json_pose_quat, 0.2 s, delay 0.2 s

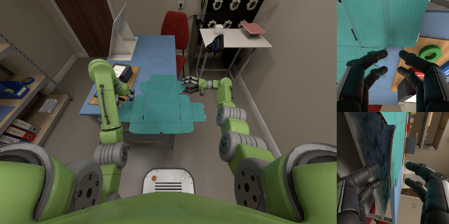R 687 -112 846, 20 96 -21, 0 22 98, 49, tips 18 -33 147, 18 32 147, -18 32 146, -18 -32 147. L 527 239 911, 34 0 -94, 0 100 0, 20, tips 18 18 147, 18 -18 147, -18 -18 147, -18 18 147. Base. Head 0 57. Camera 104 0 1410, 54 0 -84, 0 -100 0
{"right": {"position": [0.687, -0.112, 0.846], "rotation": [0.079, 0.063, 0.777, 0.622], "gripper": 0.049, "thumb": [0.018, -0.033, 0.147], "index": [0.018, 0.032, 0.147], "middle": [-0.018, 0.032, 0.146], "ring": [-0.018, -0.032, 0.147]}, "left": {"position": [0.527, 0.239, 0.911], "rotation": [0.174, 0.002, 0.985, 0.000], "gripper": 0.020, "thumb": [0.018, 0.018, 0.147], "index": [0.018, -0.018, 0.147], "middle": [-0.018, -0.018, 0.147], "ring": [-0.018, 0.018, 0.147]}, "base": [0.000, 0.000, 0.000], "head": [0.002, 0.998]}

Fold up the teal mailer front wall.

{"right": {"position": [0.669, -0.154, 0.846], "rotation": [0.079, 0.062, 0.777, 0.622], "gripper": 0.056, "thumb": [0.018, -0.036, 0.147], "index": [0.018, 0.036, 0.147], "middle": [-0.018, 0.036, 0.146], "ring": [-0.018, -0.036, 0.147]}}
